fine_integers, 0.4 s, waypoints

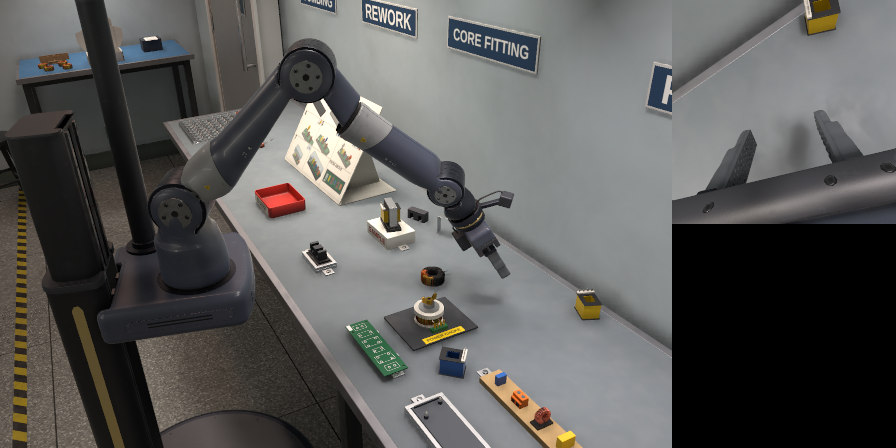R 681 -117 90, 51 -2 -86, -5 -100 -1, 64. Base. Camera 199 -1130 771, 13 87 -47, 98 -17 -6
68060,-11726,9037,30200,-771,8352,6426,0,0,0

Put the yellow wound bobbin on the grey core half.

81234,-20941,7156,28739,-2286,11098,6426,4,20,3
